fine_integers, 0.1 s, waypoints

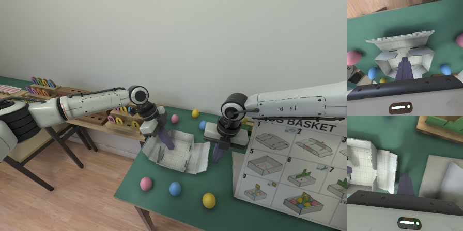R 471 -93 30, 0 1 -100, -13 -99 -1, 0. L 493 93 39, -6 -44 -90, 99 -12 -1, 0. Base. Camera 153 16 505, 75 14 -65, 19 -98 0
47118,-9331,3049,-31291,2005,-5,0,49346,9330,3853,20911,18624,-4942,0,0,0,0

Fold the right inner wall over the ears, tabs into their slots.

47070,-9672,2149,-31209,2003,-6,0,49534,9766,5401,21612,19069,-3917,4000,-29,-6,2
